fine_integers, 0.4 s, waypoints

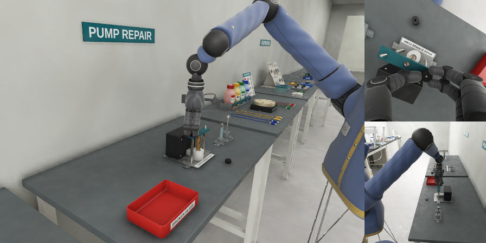R 736 74 947, 0 0 -100, -1 100 0, 12, tips 0 -18 157, 15 17 159, -15 15 159. Camera 623 958 1289, 17 -94 -31, -98 -19 4
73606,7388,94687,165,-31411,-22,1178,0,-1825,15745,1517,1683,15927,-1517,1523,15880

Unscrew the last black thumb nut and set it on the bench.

73821,7477,94779,13197,-28505,3,0,0,-35,14648,1517,-18,15028,-1517,88,15097
